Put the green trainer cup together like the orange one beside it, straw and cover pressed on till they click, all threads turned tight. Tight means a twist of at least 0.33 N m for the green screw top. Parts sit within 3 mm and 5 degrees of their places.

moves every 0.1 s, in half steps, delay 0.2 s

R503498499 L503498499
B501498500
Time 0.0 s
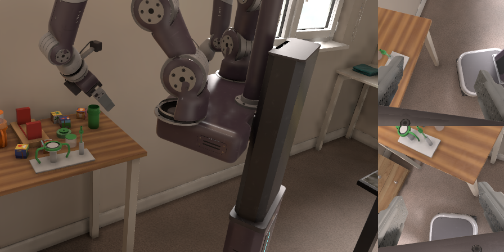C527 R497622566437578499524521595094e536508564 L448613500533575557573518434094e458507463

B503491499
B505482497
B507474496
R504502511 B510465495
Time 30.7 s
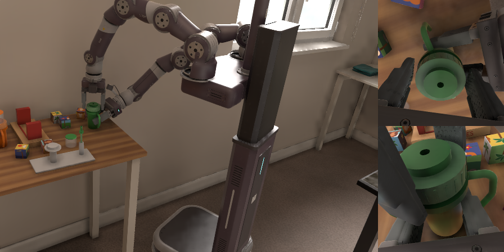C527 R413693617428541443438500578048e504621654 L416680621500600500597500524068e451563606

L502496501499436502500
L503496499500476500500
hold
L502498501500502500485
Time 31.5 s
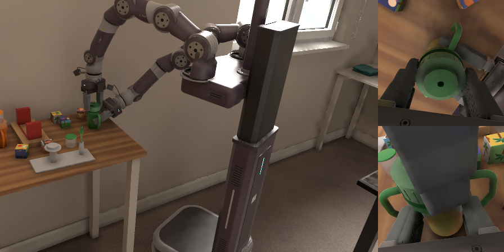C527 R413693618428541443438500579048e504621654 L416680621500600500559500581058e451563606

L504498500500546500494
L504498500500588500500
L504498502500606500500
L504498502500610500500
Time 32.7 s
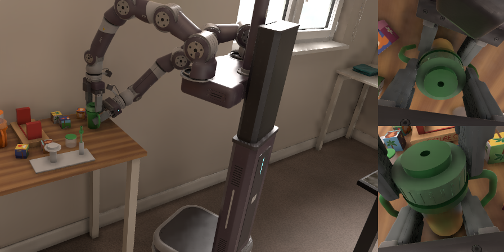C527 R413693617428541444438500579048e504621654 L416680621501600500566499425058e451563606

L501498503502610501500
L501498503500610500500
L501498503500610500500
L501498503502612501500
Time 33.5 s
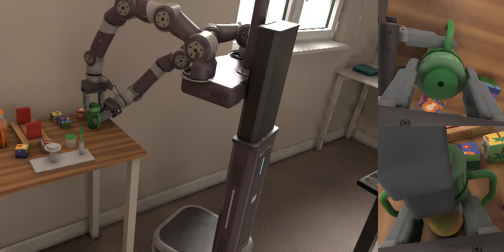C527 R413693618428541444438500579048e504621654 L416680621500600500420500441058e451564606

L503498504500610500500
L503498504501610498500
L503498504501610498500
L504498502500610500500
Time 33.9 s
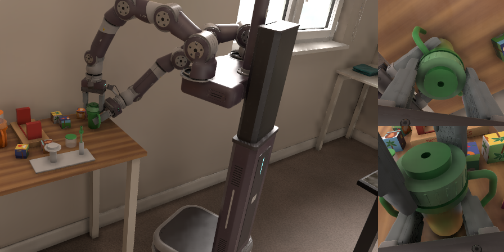C527 R413693618428541443438501579048e504621654 L416680621500600499402500520058e451564606

L505498503500610500500
L505498503500612500500
L504498502501612498500
L504498502501602498500
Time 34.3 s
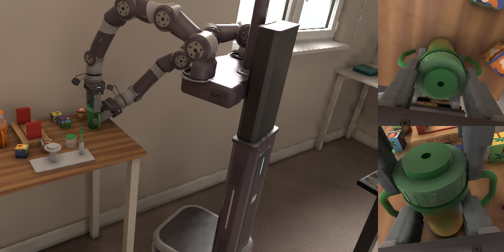C527 R413693618428540443438500579048e504621654 L416680621500600499448500585058e451564606

L504498502500564500500
L505498503500524500500
hold
hold
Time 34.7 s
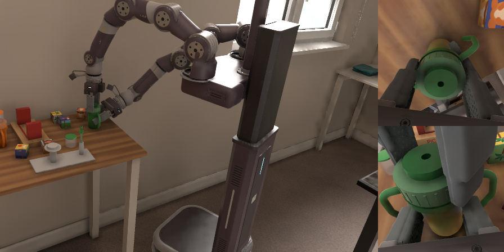C527 R413693618428541443438500579048e504621654 L416680621500600500514500599058e451564606

L504498500500500500510
hold
hold
hold
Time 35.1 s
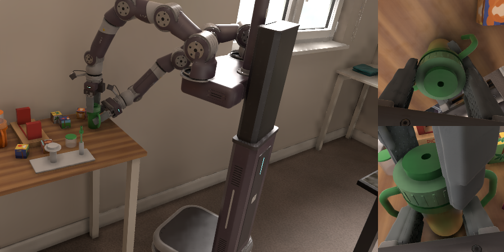C527 R413693618428541443438500578048e504621654 L416681621500600500516500599068e451564606

L502498501500490500500
L502498501500452500500
L504498502500412500500
L504496502500394500500
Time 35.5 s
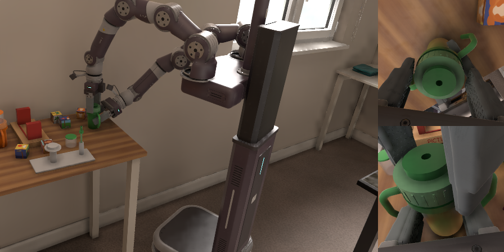C527 R413693617429541443438500578048e504621654 L416681621500600500514500599068e451564606

L502496501502390501500
L503498499502388501500
L503498499500388500500
L503498499500390500500
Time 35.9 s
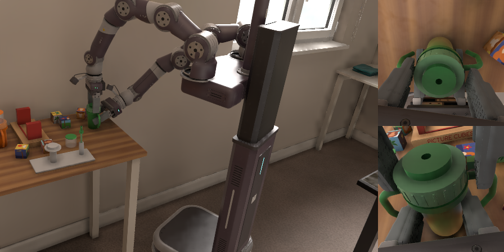C527 R413693617428541443438500578048e504621654 L416680621500600500444500583068e451564606

L504498502500396500500
L504498502500436500500
L502498501500478500500
L503498499500496500500
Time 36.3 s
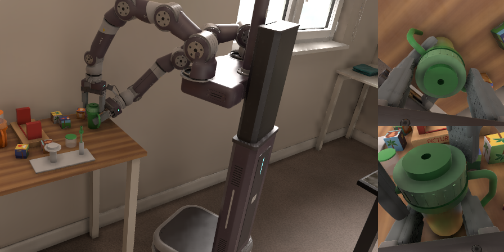C527 R413693617428541443438500578048e504621654 L416681621500600500401500516068e452564606

L503498499500500500485
hold
hold
hold
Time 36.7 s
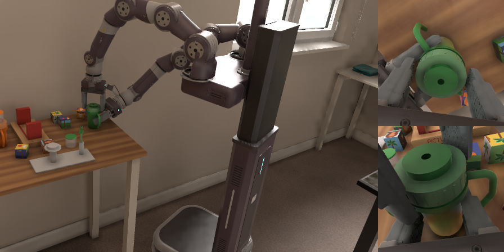C527 R413693617428541443438500578048e504621654 L416681621500600500400500505068e452565606

L504498502500508500500
L504498502500546500495
L502498501500588500500
L502498501499608502500
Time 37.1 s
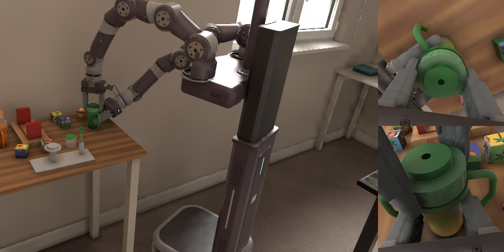C527 R413693617428541444438500579048e504621654 L416681621500600500400500508058e451565606

L502498501499610502500
L502498501500610500500
L502498501500604500500
L502498501499566502500
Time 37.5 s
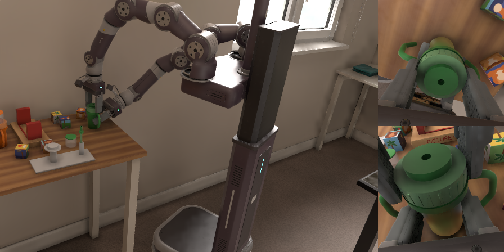C527 R413693618428541443438500579048e504621654 L416681621500600500431500572058e452565606

hold
L502496501500508500500
hold
hold
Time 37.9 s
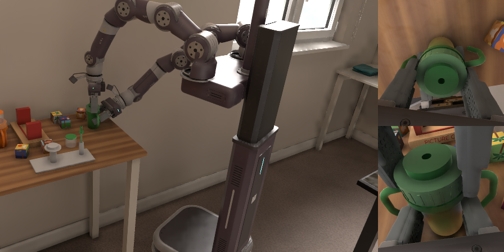C527 R412693618427541445440500580048e504621654 L416681621500600500471500596058e452565606

L502498501500506500512
hold
hold
hold
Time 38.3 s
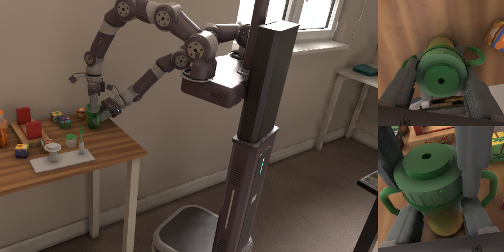C527 R413693617428541444439500579048e504621654 L416681621500600500472500596070e452565606

hold
hold
hold
L504468502
L504440497500494500489
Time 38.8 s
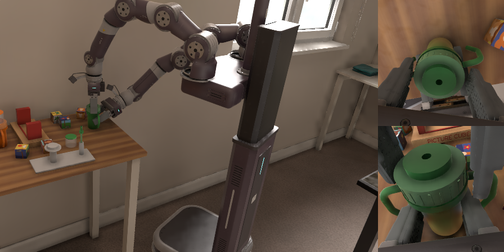C527 R413693617429541443438500578048e504621654 L416681621500600500474500597070e452565606

L504430473500470500500
L506436443500444500480
L506450419500420500500
L508468406500406500490
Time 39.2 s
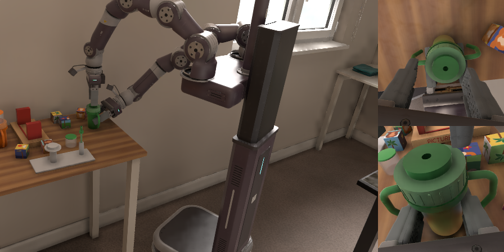C527 R413693617429541443438500578048e504621654 L416670617500600500460500592049e454557604

L509478404500402500500
L509480409500402500491
L510480411498400499500
L509480413498398499500
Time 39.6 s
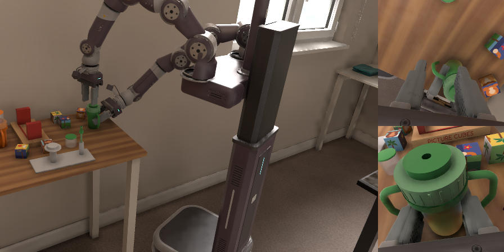C527 R413693617429541443438500578048e504621654 L417663598500600501411499546030e455548592

L508478410498398499500
L508480406500400500500
L510484402500404500500
L509490404498410499500
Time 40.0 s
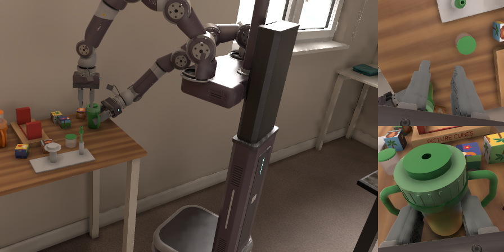C527 R413693617428541443438500578048e504621654 L418659579500600500404500473030e457543580

L507508426498430499500
L504524455498454499500
L503520479498478499500
hold
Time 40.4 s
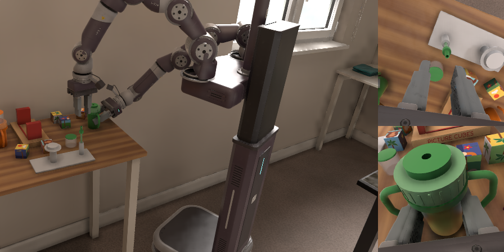C527 R413693617428541443438500578048e504621654 L419659562500600501434501425030e458543568

L504498500499500502500
hold
hold
L500518500
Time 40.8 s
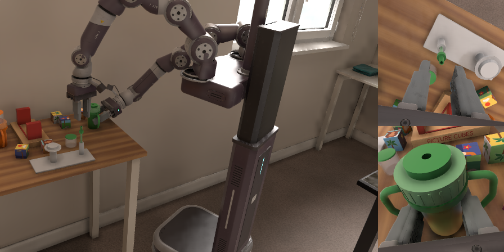C527 R413693617428541443438500578048e504621654 L419661560500600500439500421030e457545566

L499536502
L499544502
L499540502
L504536502
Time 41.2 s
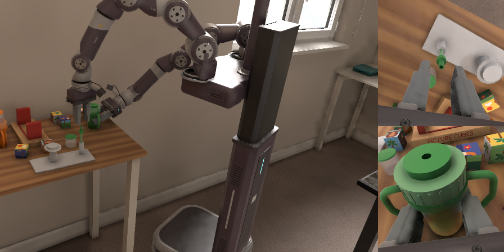C527 R413693617428541443438500578048e504621654 L419666560500600500439500421030e455548566

L504530502
L504516500
hold
L502498501
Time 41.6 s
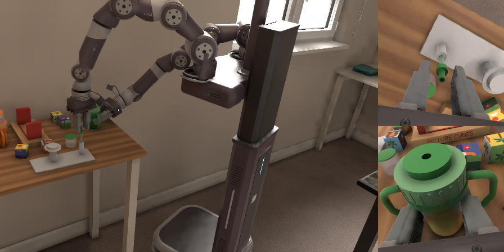C527 R413693617428541443438500578048e504621654 L419674560501600500439500421030e452555566

L502498501500500500470
hold
hold
hold
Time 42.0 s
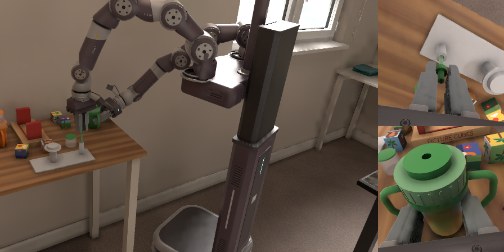C527 R413693617428541443438500578048e504621654 L419674560500600500439500421006e452556566

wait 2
L502472501
L502442501
L504420502500498500500
L504412506500494500500
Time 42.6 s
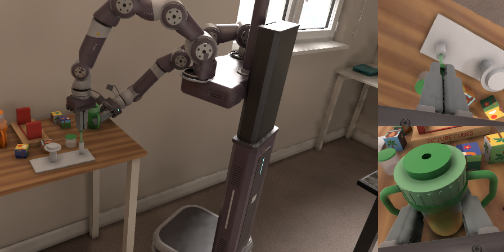C527 R413693617429541443438500578048e504621654 L418671560500600500439500421006e453554566

L503420530500482500500
L501434558501470498500
L497454588501460498500
L498468610500450500500
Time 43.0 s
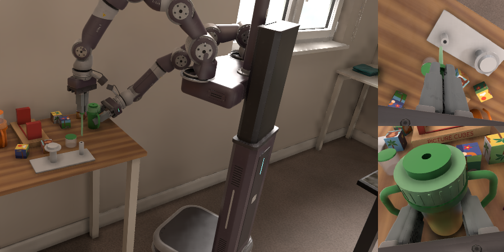C527 R413693617428541443438500578048e504621654 L419654564499600500447499415006e459541569

L498476619502440501500
L497478621502434501500
L496478618502436501500
L498478619504438502500
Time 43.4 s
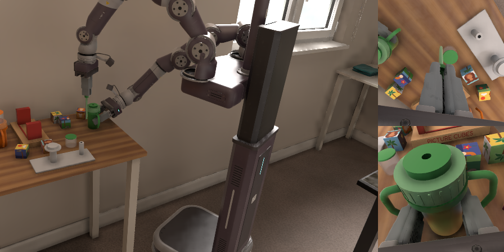C527 R413693618428541443438500578048e504621654 L418647587500600499483499401006e462536582

L500482615504446502500
L499488608503456499500
L498504581503468499500
L501520549502480501500
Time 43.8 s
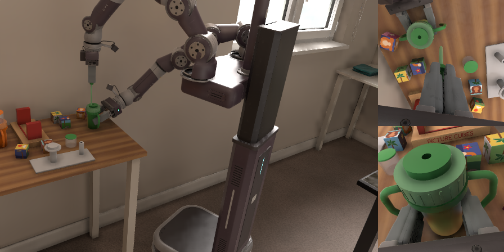C527 R413693617428541443438500578048e504621654 L417644612500600499525499403006e464536595

L502516523
L503504508
hold
hold
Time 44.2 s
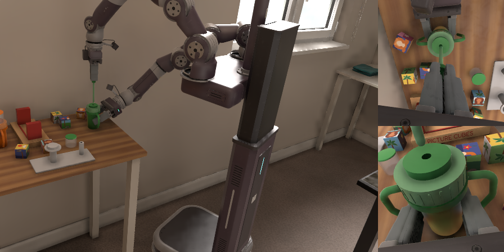C527 R413693617429541443438500578048e504621654 L416646621500600500537500407006e463540602

L502508501
L500518500
L501520498
L503516499
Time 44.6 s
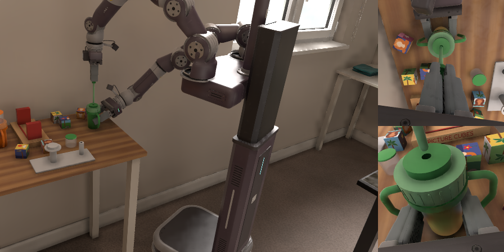C527 R413693617428541443438500578048e504621654 L416648621500600500537500407006e462541602

hold
hold
hold
L502498501
